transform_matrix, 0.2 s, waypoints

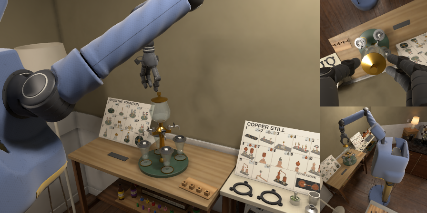R 723 -304 494, 1 -1 -100, 62 79 0, 60, tips 0 -42 177, 15 40 178, -15 40 178. Base. Camera -540 -864 891, 87 36 -35, 36 -93 -6
matrix: -0.787 0.617 0.011 0.723 0.617 0.787 -0.006 -0.304 -0.013 0.002 -1.000 0.494; gripper: 0.060; thumb: 0.000 -0.042 0.177; index: 0.015 0.040 0.178; middle: -0.015 0.040 0.178
base: 0.000 0.000 0.000

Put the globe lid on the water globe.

matrix: -0.786 0.618 0.005 0.680 0.618 0.786 -0.005 -0.270 -0.007 -0.001 -1.000 0.507; middle: -0.015 0.041 0.178
base: 0.000 0.000 -0.001
